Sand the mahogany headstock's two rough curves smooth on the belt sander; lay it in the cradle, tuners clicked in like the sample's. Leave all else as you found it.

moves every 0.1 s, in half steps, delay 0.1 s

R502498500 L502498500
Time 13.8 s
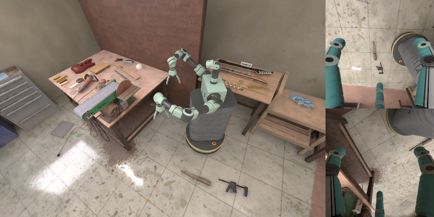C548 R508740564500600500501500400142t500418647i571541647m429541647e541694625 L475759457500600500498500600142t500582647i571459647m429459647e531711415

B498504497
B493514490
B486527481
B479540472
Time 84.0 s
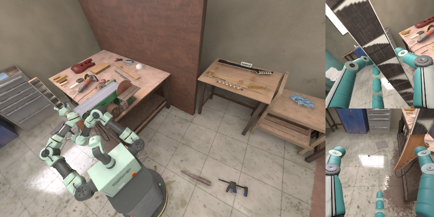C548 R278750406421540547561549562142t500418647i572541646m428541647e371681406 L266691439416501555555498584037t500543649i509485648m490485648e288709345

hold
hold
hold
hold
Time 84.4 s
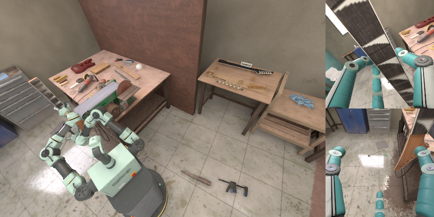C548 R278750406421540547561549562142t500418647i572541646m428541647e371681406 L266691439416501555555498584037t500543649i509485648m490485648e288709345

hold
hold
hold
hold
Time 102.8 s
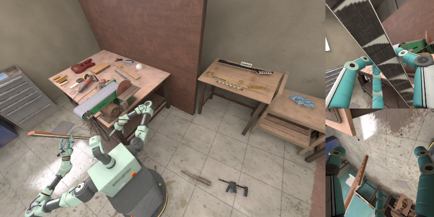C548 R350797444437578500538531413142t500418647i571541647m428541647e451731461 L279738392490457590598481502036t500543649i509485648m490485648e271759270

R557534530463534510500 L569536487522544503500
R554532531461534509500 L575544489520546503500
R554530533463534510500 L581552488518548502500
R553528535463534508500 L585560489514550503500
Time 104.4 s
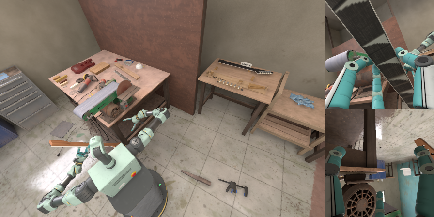C548 R381809476426567501461457418142t500418647i571541647m428541647e484743447 L309761388543443570580488442036t500543649i509485648m490485648e273773280

R531466596473542494500
R529458603475542492500
R524450608476542488500e466480523 Le501502504
R518444609478540487500
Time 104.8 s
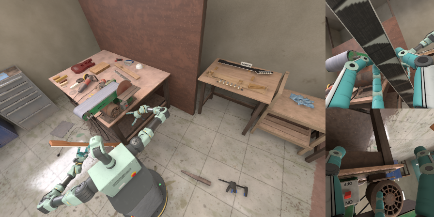C548 R386805491429570507443448437142t500418647i571541647m428541647e483742448 L309761388543443570580488442036t500543649i509485648m490485648e273773280

R500450598484530488500
R484462587492520492500
R464478576
R453488567
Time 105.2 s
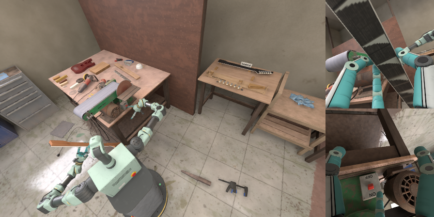C548 R386798508435575512430447452142t500418647i571541647m428541647e476739452 L309761388543443570580488442036t500543649i509485648m490485648e273773280

R454500555
R464514541
R478528524
R491540510
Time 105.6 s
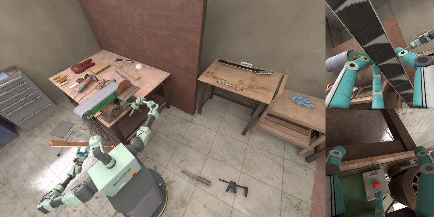C548 R379799517435575512430447453142t500418647i571541647m428541647e464738457 L309761388543443570580488442036t500543649i509485648m490485648e273773280

R498544501
R503544495m501499500
R513530480m505496502
R526510461m509492505
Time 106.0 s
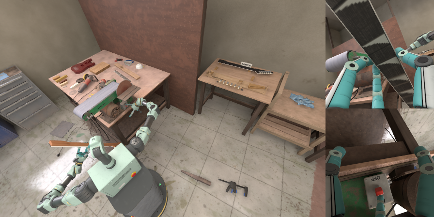C548 R378804518434574513430447452142t500418647i571541647m421548641e461741458 L309761387543443570580489442036t500543649i509485648m490485648e273773280

R543492438m513489508
R553474422m514490507
R551466424m504497502
R542470436m499501499
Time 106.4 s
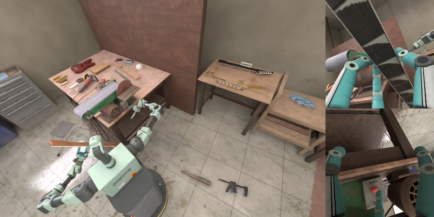C548 R384804509435575513430447453142t500418647i571541647m432538648e470741455 L309761388543443570580488442036t500543649i509485648m490485648e273773280

R525480456m497503499
hold
hold
hold
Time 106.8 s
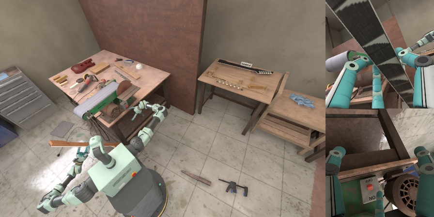C548 R388801503435575513430447452142t500418647i571541647m429541647e479740450 L309761388543443570580488442036t500543649i509485648m490485648e273773280

hold
hold
hold
hold
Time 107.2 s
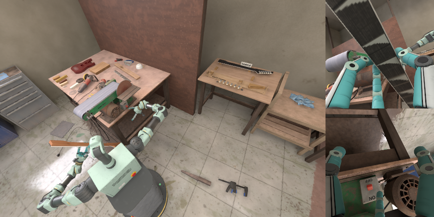C548 R389801502435575512430447452142t500418647i571541647m429541647e479740450 L309761388543443570580488442036t500543649i509485648m490485648e273773280

R499496498 L499496498
hold
hold
L499496496
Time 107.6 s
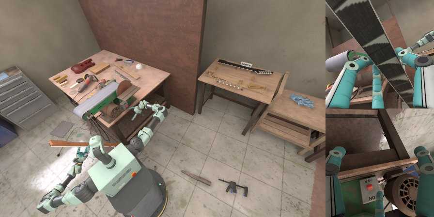C548 R388801502435575512430447453142t500418647i571541647m429541647e479740450 L309761388543443570580488442036t500543649i509485648m490485648e273773280

hold
hold
L500496498
hold
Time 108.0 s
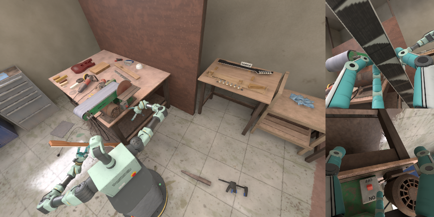C548 R388801502435575512430447453142t500418647i571541647m429541647e479740450 L309761387543443570580488442036t500543649i509485648m490485648e273773280

hold
hold
hold
hold
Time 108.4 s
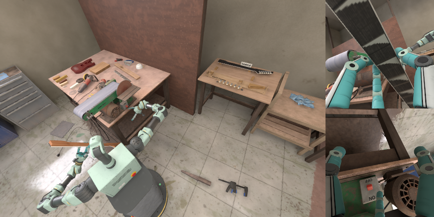C548 R388801502435575512430447453142t500418647i571541647m429541647e479740450 L309761388543443570580488442036t500543649i509485648m490485648e273773280

hold
hold
hold
hold
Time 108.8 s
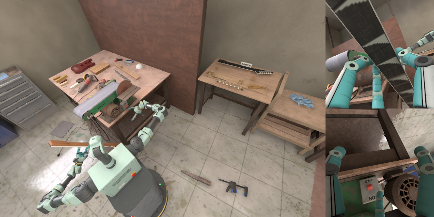C548 R388801502435575512430447453142t500418647i571541647m429541647e479740450 L309761388543443570580488442036t500543649i509485648m490485648e273773280

hold
hold
hold
hold
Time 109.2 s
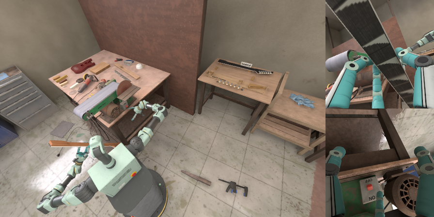C548 R388801502435575512430447453142t500418647i571541647m429541647e479740450 L309761388543443570580488442036t500543649i509485648m490485648e273773280

hold
hold
hold
hold
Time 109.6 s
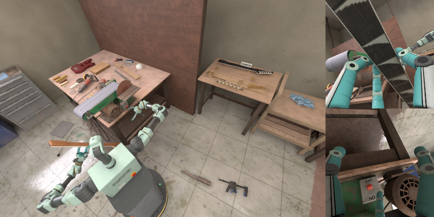C548 R388801502435575512430447453142t500418647i571541647m429541647e479740450 L309761388543443570580488442036t500543649i509485648m490485648e273773280

hold
hold
hold
hold
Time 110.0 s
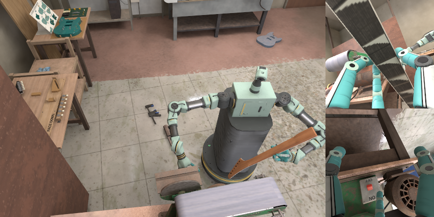C549 R537880425535575444583447481142t500418647i571541647m429541647e514818527 L676839446419443483488488599036t500543649i509485648m490485648e779851493

hold
hold
hold
hold
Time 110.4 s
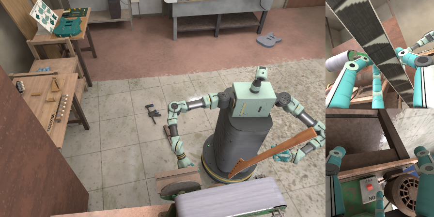C549 R537880425535575444583447481142t500418647i571541647m429541647e514818527 L676839446419443483488488599036t500543649i509485648m490485648e779851493

hold
hold
hold
hold
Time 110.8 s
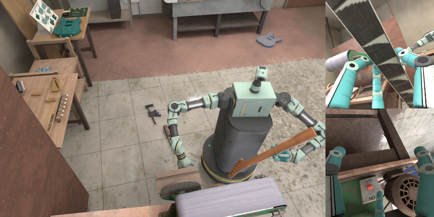C549 R537880425535575444583447481142t500418647i571541647m429541647e514818527 L676839446419443483488488599036t500543649i509485648m490485648e779851493

hold
hold
hold
hold
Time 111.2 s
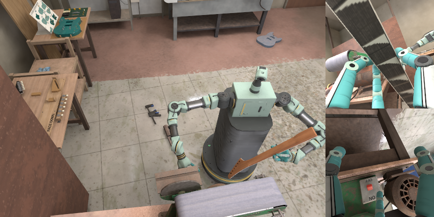C549 R537880425535575444583447481142t500418647i571541647m429541647e514818527 L676839446419443483488488599036t500543649i509485648m490485648e779851493

hold
hold
hold
hold
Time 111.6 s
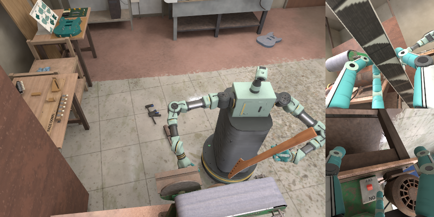C549 R537880425535575444583447481142t500418647i571541647m429541647e514818527 L676839446419443483488488599036t500543649i509485648m490485648e779851493

hold
R519486507497492499500
R539478512493484500500
R565464519487472499500
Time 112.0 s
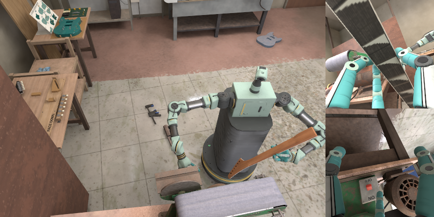C549 R538879426536575444583447483142t500418647i571541647m429541647e514818527 L676839446419443483488488599036t500543649i509485648m490485648e779851493

R585456523483462499500
R597450526481456501500
R604448526478452500500
R605448528478452500500
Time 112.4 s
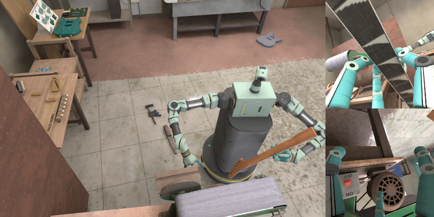C549 R552873429547570446584446504142t500418647i571541647m429541647e513818529 L676839446419443483488488599036t500543649i509485648m490485648e779851493

R605448528478452500500e502490489 Le498500497
R605448528478452500500
R607448527478452500500
R607448527478452500500
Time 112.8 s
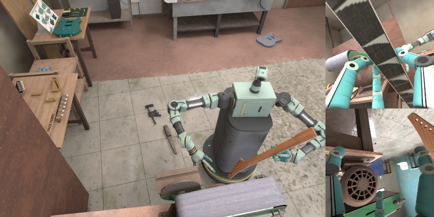C549 R569865433561564453579449532142t500418647i571541647m429541647e513817529 L676839446419443483488488599036t500543649i509485648m490485648e779851493

R607448527478452500500
R607448527478452500500
R609450526478452500500
R610450528480452499500
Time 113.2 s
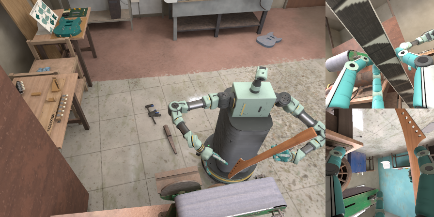C549 R586857438572559463568454558142t500418647i571541647m429541647e514816525 L676839446419443483488488599036t500543649i509485648m490485648e779851493

R612450526480452499500e521480438
R613452528480452499500
R613452528478452500500
R615452529478452500500
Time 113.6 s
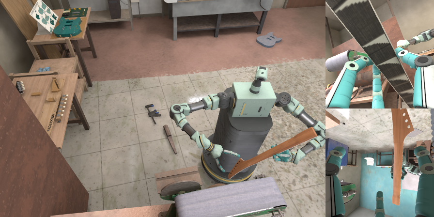C549 R604849442580555477549462578142t500418647i571541647m429541647e517813516 L676839446419443483488488599036t500543649i509485648m490485648e779851493

R615452529478452500500
R618456529478452500500
R621458530478452500500
R625460529478452500500
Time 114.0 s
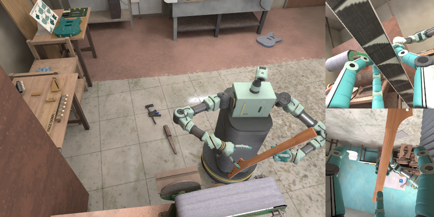C549 R622842447584554492526472592142t500418647i571541647m429541647e523810504 L676839446419443483488488599036t500543649i509485648m490485648e779851493

R631464530480454499500
R635472530480456499500
R634480531483460499500e589482402
R614494527486468500500e583484418
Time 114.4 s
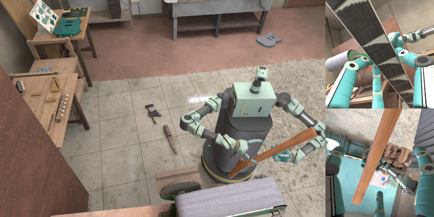C549 R643837452584554508501483599142t500418647i571541647m429541647e534807488 L676839446419443483488488599036t500543649i509485648m490485648e779851493

R589504522490480499500
R553508515494490499500
hold
hold
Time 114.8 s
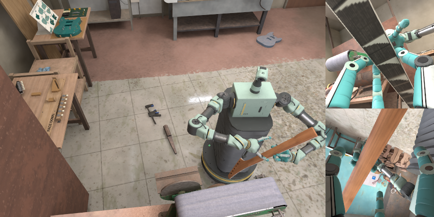C549 R657838455583554515490488599142t500418647i571541647m429541647e545805477 L676839446419443483488488599036t500543649i509485648m490485648e779851493

hold
R499498503
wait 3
R499500503
hold
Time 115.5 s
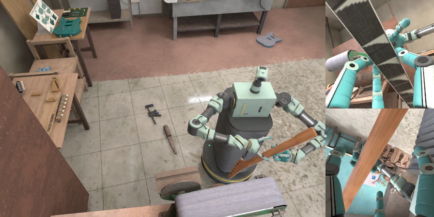C549 R658838455583554515489489599142t500418647i571541647m429541647e546805477 L676839446419443483488488599036t500543649i509485648m490485648e779851493

hold
R498498504t500508500i494497500m506496500
Ri480489505m521488505
Rt500509500i470483506m530483506
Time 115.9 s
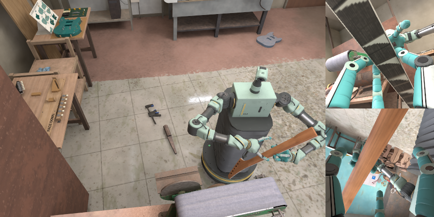C549 R658838455583554515489489599138t500423647i567539648m434538648e546805477 L676839446419443483488488599036t500543649i509485648m490485648e779851493

Rt500508500i470483503m530483503
Ri470483499m530483499
Ri472484496m528484496
Ri476486495m524486494
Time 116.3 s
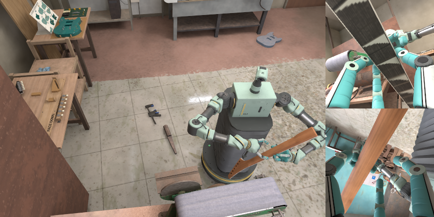C549 R657838455583554515489489599076t500432647i531518651m470518652e545805477 L676839446419443483488488599036t500543649i509485648m490485648e779851493

Ri483490496m516491496
hold
Rm503498499
hold
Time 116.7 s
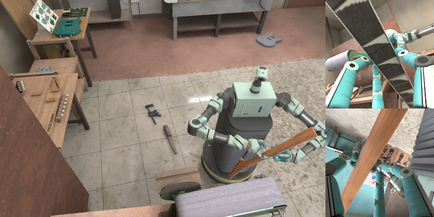C549 R657838455583554515489489599046t500433647i511506647m489506647e545805477 L676839446419443483488488599036t500543649i509485648m490485648e779851493

hold
R518508505
R534520508
R551530512
R553532510
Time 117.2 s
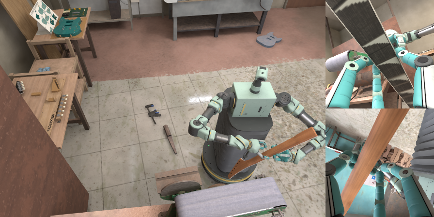C549 R660840455583554515489489599045t500433647i510506647m490506647e547805476 L676839446419443483488488599036t500543649i509485648m490485648e779851493

R544526509
R531518503
R519510497
R509506492
